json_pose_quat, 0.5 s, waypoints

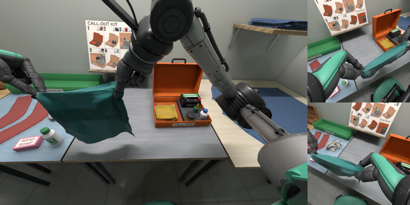R 416 2 1104, -9 50 -86, 97 -14 -18, 0, tips 14 39 125, 25 48 125, 7 51 126, -11 43 56, -22 42 51. L 465 204 1104, -31 -40 -87, -93 33 18, 0, tips 13 -38 125, 24 -47 124, 6 -50 125, -10 -43 56, -22 -42 51. Base. Head -16 33. Camera 165 -25 1278, 71 -23 -66, -27 -96 4
{"right": {"position": [0.416, 0.002, 1.104], "rotation": [0.227, -0.745, -0.614, -0.129], "gripper": 0.000, "thumb": [0.014, 0.039, 0.125], "index": [0.025, 0.048, 0.125], "middle": [0.007, 0.051, 0.126], "ring": [-0.011, 0.043, 0.056], "little": [-0.022, 0.042, 0.051]}, "left": {"position": [0.465, 0.204, 1.104], "rotation": [0.250, 0.575, -0.776, 0.069], "gripper": 0.000, "thumb": [0.013, -0.038, 0.125], "index": [0.024, -0.047, 0.124], "middle": [0.006, -0.050, 0.125], "ring": [-0.010, -0.043, 0.056], "little": [-0.022, -0.042, 0.051]}, "base": [0.000, 0.000, 0.000], "head": [-0.280, 0.570]}

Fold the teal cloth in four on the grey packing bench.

{"right": {"thumb": [0.017, 0.055, 0.119], "index": [0.022, 0.041, 0.122], "middle": [0.006, 0.041, 0.121], "ring": [-0.011, 0.044, 0.055]}, "left": {"position": [0.465, 0.205, 1.104], "thumb": [0.017, -0.058, 0.117], "index": [0.021, -0.039, 0.122], "middle": [0.005, -0.042, 0.121], "ring": [-0.011, -0.043, 0.056], "little": [-0.021, -0.041, 0.051]}, "head": [-0.279, 0.570]}
